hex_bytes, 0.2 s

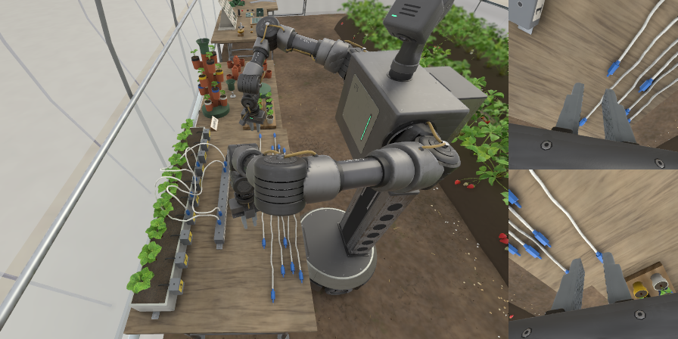R -25 762 953, 7 98 19, -93 -1 36, 23. L -46 744 400, 5 98 -19, 96 0 29, 23. Base. Camera 884, -3 75 66, 100 4 0

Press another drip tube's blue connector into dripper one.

6717EC8D975E5E65E7CA17C092C9378745E5978CA1800800800
